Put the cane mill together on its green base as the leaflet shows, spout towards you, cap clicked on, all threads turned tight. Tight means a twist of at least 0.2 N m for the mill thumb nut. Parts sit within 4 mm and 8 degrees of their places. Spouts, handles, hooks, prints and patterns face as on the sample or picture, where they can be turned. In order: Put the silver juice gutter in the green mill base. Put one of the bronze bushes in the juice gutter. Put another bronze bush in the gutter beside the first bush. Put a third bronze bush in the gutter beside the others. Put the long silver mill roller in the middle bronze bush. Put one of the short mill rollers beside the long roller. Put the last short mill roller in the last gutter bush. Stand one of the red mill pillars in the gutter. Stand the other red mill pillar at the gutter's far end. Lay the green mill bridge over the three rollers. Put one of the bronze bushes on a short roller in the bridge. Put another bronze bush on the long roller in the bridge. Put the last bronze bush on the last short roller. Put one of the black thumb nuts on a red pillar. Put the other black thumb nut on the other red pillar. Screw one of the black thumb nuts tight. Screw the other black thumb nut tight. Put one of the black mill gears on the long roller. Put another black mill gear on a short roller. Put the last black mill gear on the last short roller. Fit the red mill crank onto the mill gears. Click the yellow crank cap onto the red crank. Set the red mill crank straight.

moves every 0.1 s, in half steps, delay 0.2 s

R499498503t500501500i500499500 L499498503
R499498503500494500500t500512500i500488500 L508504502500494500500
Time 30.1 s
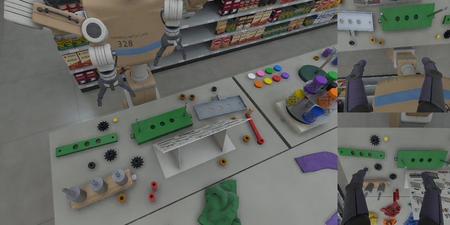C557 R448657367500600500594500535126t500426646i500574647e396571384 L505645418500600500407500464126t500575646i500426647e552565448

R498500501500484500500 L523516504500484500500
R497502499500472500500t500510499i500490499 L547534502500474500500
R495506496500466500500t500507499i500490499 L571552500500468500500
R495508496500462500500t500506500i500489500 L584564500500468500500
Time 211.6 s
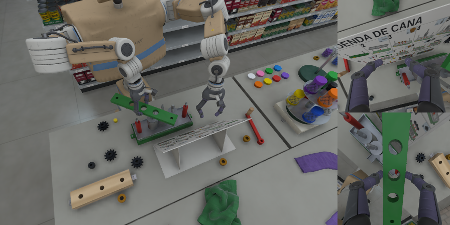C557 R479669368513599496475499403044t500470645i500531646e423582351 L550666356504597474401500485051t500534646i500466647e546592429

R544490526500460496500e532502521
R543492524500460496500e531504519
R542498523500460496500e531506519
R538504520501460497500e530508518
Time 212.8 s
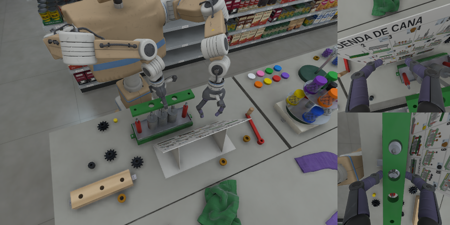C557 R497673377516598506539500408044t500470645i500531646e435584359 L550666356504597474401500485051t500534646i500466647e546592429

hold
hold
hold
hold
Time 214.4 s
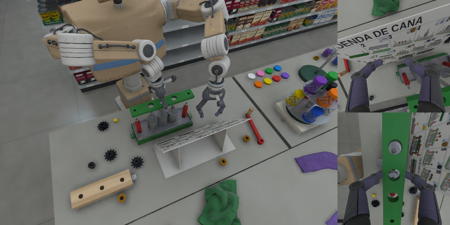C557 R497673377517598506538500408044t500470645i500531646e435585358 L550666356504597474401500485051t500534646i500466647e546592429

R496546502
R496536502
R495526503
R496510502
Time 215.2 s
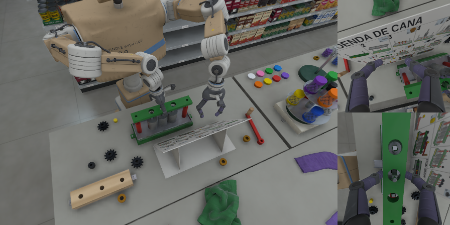C557 R497687377517598507538500408044t500470645i500531646e438593356 L550666356504597474401500485051t500534646i500466647e546592429

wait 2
R496498502
R496502502
R496502502
R496500500
R497498499
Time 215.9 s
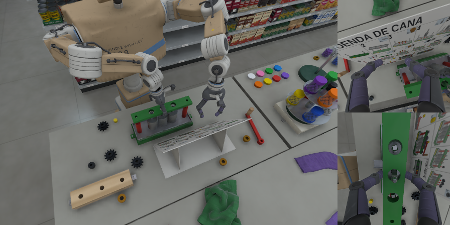C557 R497688377517598507538500408044t500470645i500531646e438594356 L550666356504597474401500485051t500534646i500466647e546592429

hold
R499494503
R498494505
hold
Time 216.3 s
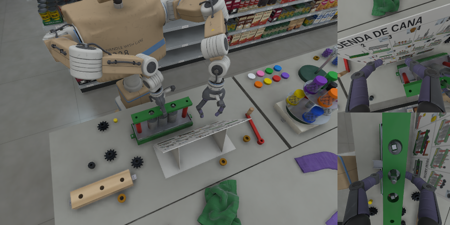C557 R497688377517598506538500408044t500470645i500531646e439594356 L550666356504597474401500485051t500534646i500466647e546592429

R495496503
hold
R496496500
R497498499
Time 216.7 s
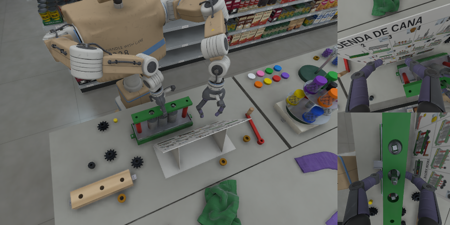C557 R497689378517598506538500408044t500470645i500531646e439594356 L550666356504597474401500485051t500534646i500466647e546592429

R498500501
hold
hold
R498494501
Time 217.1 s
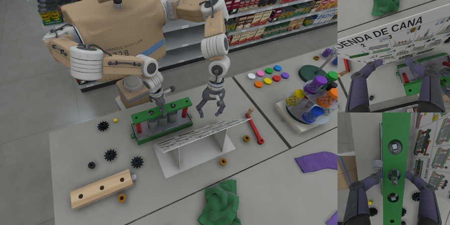C557 R497690377517598507538500408044t500470645i500531646e439595356 L550666356504597474401500485051t500534646i500466647e546592429

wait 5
R496498502
R496504502
R496508502
R498504501
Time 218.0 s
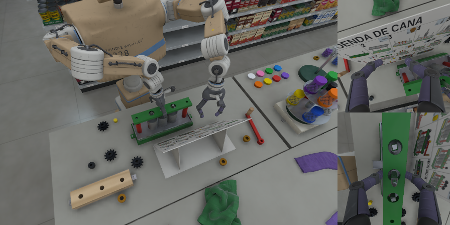C557 R497691377516598507538500408044t500470645i500531646e439596356 L550666356504597474401500485051t500534646i500466647e546592429

R496500502
R496498500
hold
R498496501
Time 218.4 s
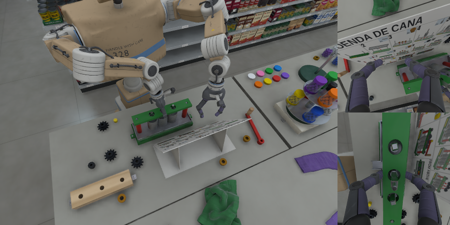C557 R497693377517598506538500408044t500470645i500531646e440597356 L550666356504597474401500485051t500534646i500466647e546592429

hold
R499496503
R497494504
R495494503
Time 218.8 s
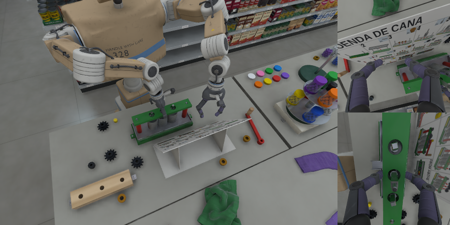C557 R497693377517598507538500408044t500470645i500531646e440597356 L550666356504597474401500485051t500534646i500466647e546592429

hold
R496496500
R497500499
R498502501
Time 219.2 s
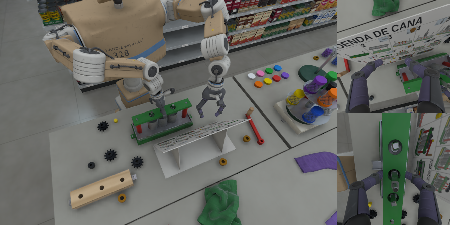C557 R497694378517598506538500408044t500470645i500531646e440598356 L550666356504597474401500485051t500534646i500466647e546592429

hold
hold
hold
hold
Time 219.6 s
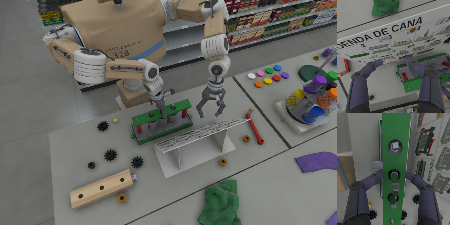C557 R497695377517598506538500408044t500470645i500531646e440598356 L550666356504597474401500485051t500534646i500466647e546592429

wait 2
R498504501
R496514500
R496510502500498500500
R496500502
hold
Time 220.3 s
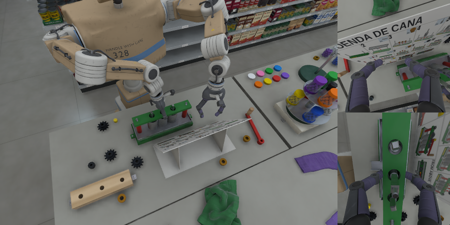C557 R497697377516598506538500408044t500470645i500531646e441600356 L550666356504597474401500485051t500534646i500466647e546592429

hold
R498498501t500526491i500461484
Rt500509498i500486497
Rt500499500i500501500
R496498502t500497500i500503500
Rt500496500i500504500
Rt500493500i500506500
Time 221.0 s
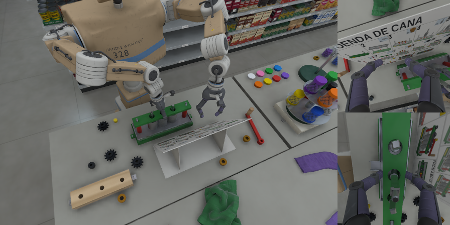C557 R497698377517598507539500408049t500468646i500533646e441600356 L550666356504597474401500485051t500534646i500466647e546592429

Rt500495500
Ri500503500
hold
hold
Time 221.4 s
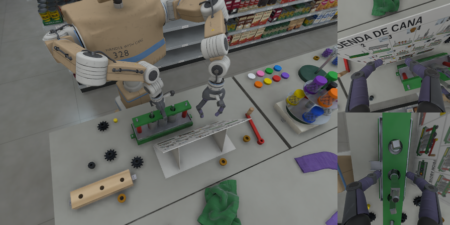C557 R497698377516598507539500408060t500462645i500538646e441600356 L550666356504597474401500485051t500534646i500466647e546592429

R498468501t500503500i500495500
R496438500500502500500t500515498i500479496
R481420494501514497500t500505500i500492499
R464426488501526497500t500517497i500476494
R444438473501534497500t500495501i500508502
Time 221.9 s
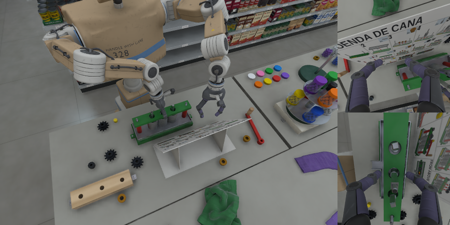C557 R496688377517598506536500407038t500471645i500525644e437594355 L550666356504597474401500485051t500534646i500466647e546592429

R434454463503536496500
R430468452502538495500t500490502
R432478442502538495500
R440488437501536493500
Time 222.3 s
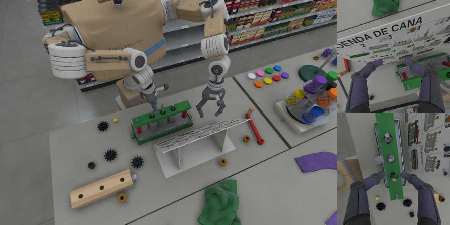C557 R486679371521598503515500401045t500468645i500530646e423588348 L550666356504597474401500485051t500534646i500466647e546592429

R446496431500536491500
R453504423497538490500
R458512416497538490500e435518476
R466522409496536489500e443528479
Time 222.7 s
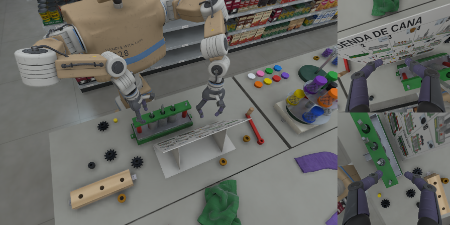C557 R473677355528596496485500401051t500466646i500533646e406589341 L550666356504597474401500485051t500534646i500466647e546592429

R473530405496536489500e450536479
R478538405496536489500e461540483
R480542406494534489500e471546484
R483546407492532490500e479546486
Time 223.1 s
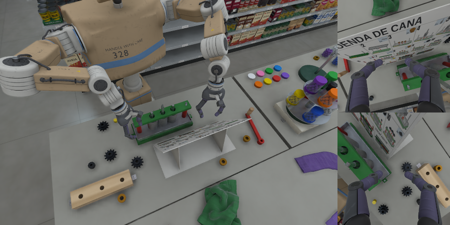C557 R468682337532594488463500407051t500466646i500533646e396595337 L550666356504597474401500485051t500534646i500466647e546592429

R484548408492532490500
R485552410493532492500
R484554408494532494500
R484554413494530494500
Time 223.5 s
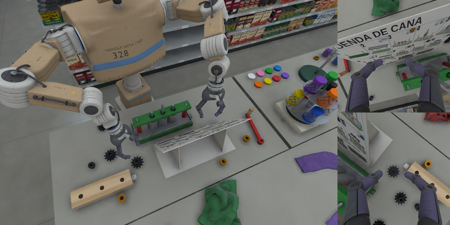C557 R464694315534591475441500420051t500466646i500533646e392605335 L550666356504597474401500485051t500534646i500466647e546592429

R482556417494530494500
R476558418494532497500
R473558417495534498500
R469556423497534499500
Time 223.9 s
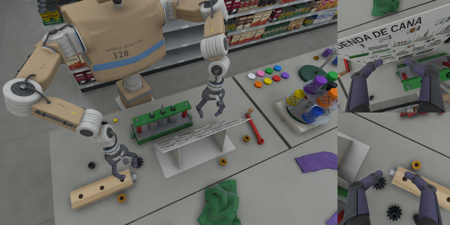C557 R460707296530589466424500435051t500466646i500533646e393614333 L549666356504597474401500485051t500534646i500466647e546592429

R469552430499534498500
R474540448499534498500
R484524470497528499500
R492508490497516499500
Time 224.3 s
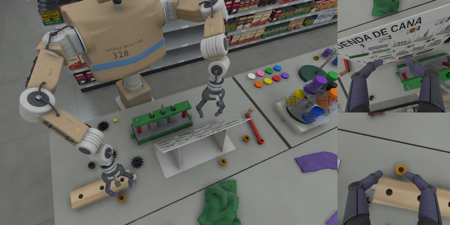C557 R453717282522589460412500452051t500466646i500533646e398624334 L550666356504597474401500485051t500534646i500466647e546592429

hold
hold
R502496504
hold
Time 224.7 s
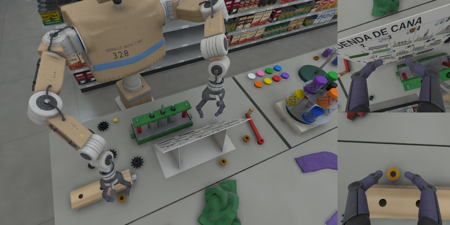C557 R452719279518588457408500461051t500466646i500533646e400625334 L549666356504597474401500485051t500534646i500466647e546592429

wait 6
R502494504
R503494505
hold
hold
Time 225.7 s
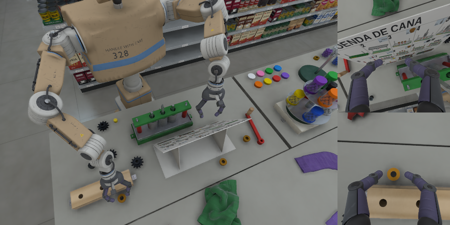C557 R452719279518588457408500461051t500466646i500533646e400625334 L549666356504597474401500485051t500534646i500466647e546592429

hold
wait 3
R499518503
R498540501
R497548504
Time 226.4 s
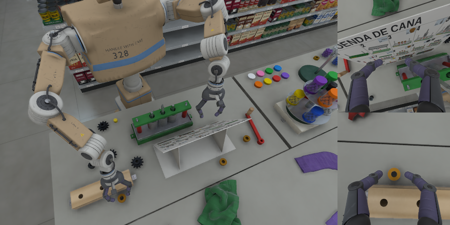C557 R452720279519588457408500461051t500466646i500533646e400626334 L549666356504597474401500485051t500534646i500466647e546592429

R499536503
R499518503
hold
hold
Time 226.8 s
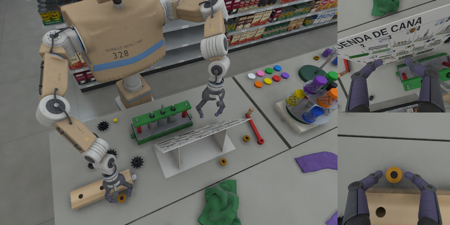C557 R452729279518588457408500461051t500466646i500533646e403632335 L550666356504597474401500485051t500534646i500466647e546592429

hold
Rt500512500i500488500
R500496504
Rt500511500i500488500
Rt500502499i500496499
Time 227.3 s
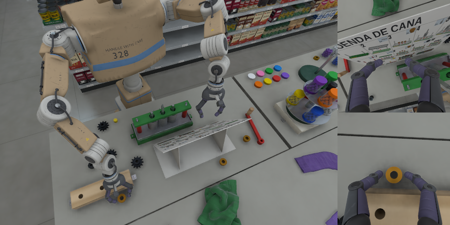C557 R452729279518588457408500461039t500472646i500528647e403632336 L550666356504597474401500485051t500534646i500466647e546592429

Rt500506497i500489496
Rt500510496i500483494
Ri500485495
Rt500512496i500484495
Rt500512497
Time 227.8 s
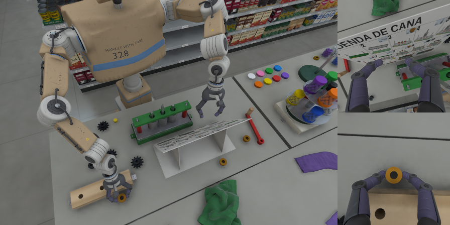C557 R452729279518588457408500461033t500475646i500524646e403632336 L549666356504597474401500485051t500534646i500466647e546592429

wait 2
R500464504
R501432511500496500500
R505406522500492500500
R511400542501488502500
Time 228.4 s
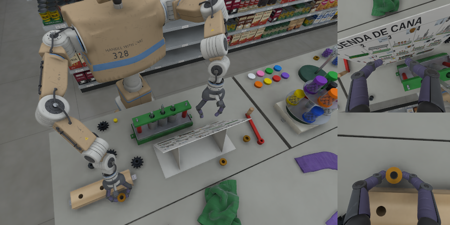C557 R452723279519588457408500460033t500475646i500524646e401628334 L550666356504597474401500485051t500534646i500466647e546592429

R521406564501484502500
R527422583501480502500
R529444596502480504500
R534454600501480502500e511462503
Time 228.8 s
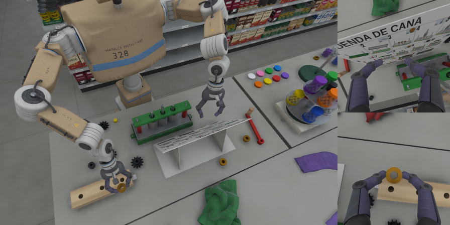C557 R456706291523588459413500451033t500475646i500524646e394615333 L550666356504597474401500485051t500534646i500466647e546592429

R537462605501480502500
R536466608503480501500
R537466610503480501500
R535464606500480500500
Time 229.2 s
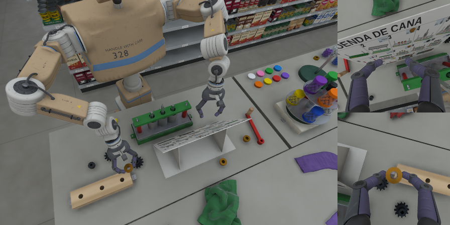C557 R463698311528589463421499439033t500475646i500524646e396608334 L550666356504597474401500485051t500534646i500466647e546592429

R535464606500480500500
R535462606500482500500
R534460604501482502500
R535456606501480502500
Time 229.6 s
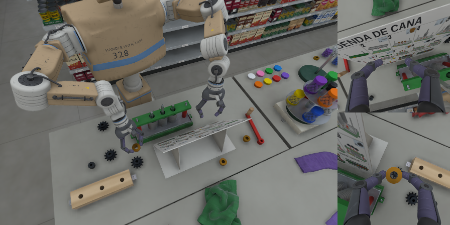C557 R471690335533588467431499428033t500476646i500524646e404603336 L550666356504597474401500485051t500534646i500466647e546592429

R533454603500482500500e563456532
R533454603500482500500
R533454603500480500500
R530462597500478500500
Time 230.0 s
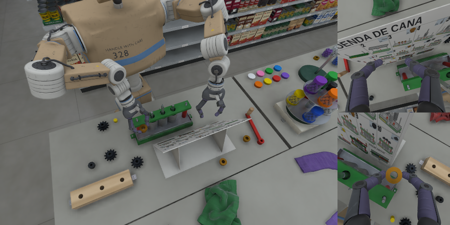C557 R478681356537588472441499419033t500476646i500524646e417594343 L550666356504597474401500485051t500534646i500466647e546592429

R526480586500478500500
R519500567500480500500
R510506540500486500500
R501502515
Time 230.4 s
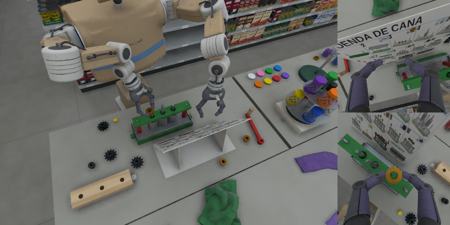C557 R483678370540588476452499412033t500476646i500524646e428590350 L550666356504597474401500485051t500534646i500466647e546592429

hold
hold
hold
hold
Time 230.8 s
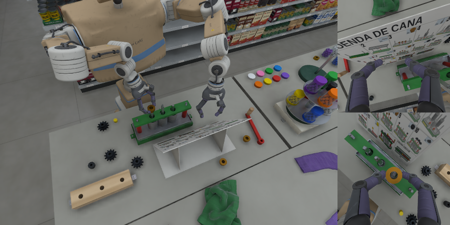C557 R483679372541588478455499411033t500476646i500524646e429590351 L550666356504597474401500485051t500534646i500466647e546592429

R498500501
hold
hold
R496496502
hold
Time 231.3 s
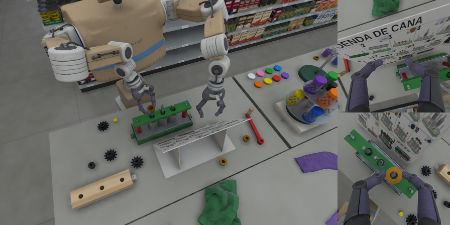C557 R483679372541588478455499411033t500476646i500524646e429591350 L550666356504597474401500485051t500534646i500466647e546592429

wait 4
R499502503502500499500
R501506502504500498500
R500506500
R498504501
R499504503
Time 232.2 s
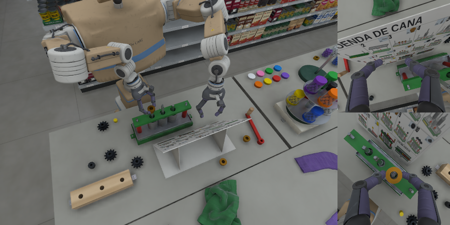C557 R483680372542588479454500411033t500476646i500524646e428592349 L550666356504597474401500485051t500534646i500466647e546592429

R497506504
R497508504
R497510504
R499508503
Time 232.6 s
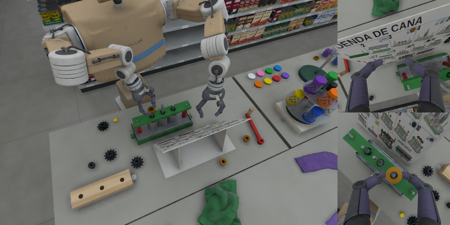C557 R483682372542588479454500411033t500476646i500524646e429594349 L550666356504597474401500485051t500534646i500466647e546592429

hold
hold
R496496502
hold
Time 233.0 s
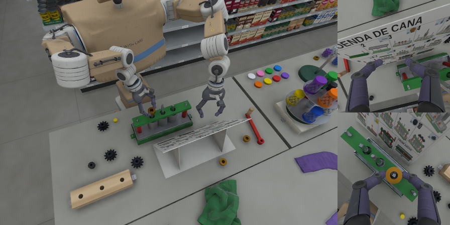C557 R483684372542588479455500411033t500476646i500524646e430595349 L550666356504597474401500485051t500534646i500466647e546592429

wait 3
R499506503
R499516503498500501500
R496514502
hold
hold
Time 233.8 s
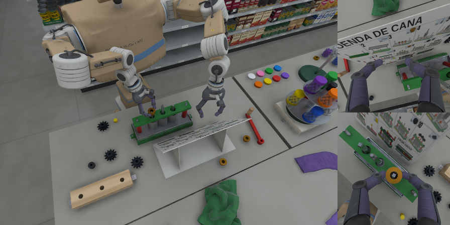C557 R483686372541588479455500411033t500476646i500524646e431597349 L550666356504597474401500485051t500534646i500466647e546592429

R499496503
hold
R499500503
R498504501
R498506501
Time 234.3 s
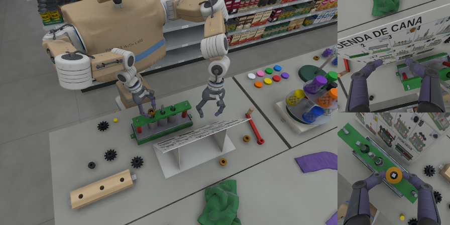C557 R483687372541588478455500411033t500476646i500524646e431597349 L550666356504597474401500485051t500534646i500466647e546592429

R496506502
R497506504
R497506504
R497506504
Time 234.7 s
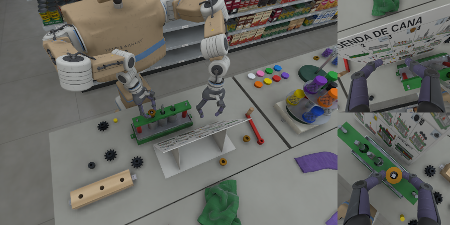C557 R483688371542588478454500411033t500476646i500524646e431598349 L550666356504597474401500485051t500534646i500466647e546592429

hold
hold
hold
hold
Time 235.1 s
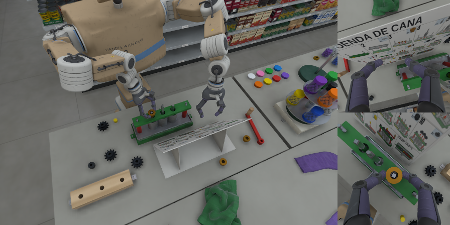C557 R483689372541588478454500411033t500476646i500525646e431599349 L550666356504597474401500485051t500534646i500466647e546592429

hold
R499502503
R499506503
R498508501
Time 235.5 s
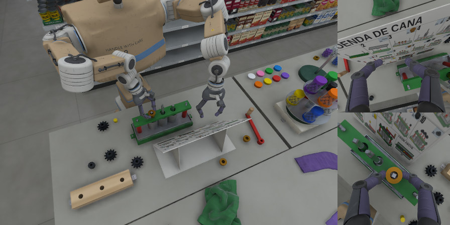C557 R483690372541588478455500411033t500476646i500525646e432599349 L550666356504597474401500485051t500534646i500466647e546592429

R496506502
R496506502
R497506504
hold
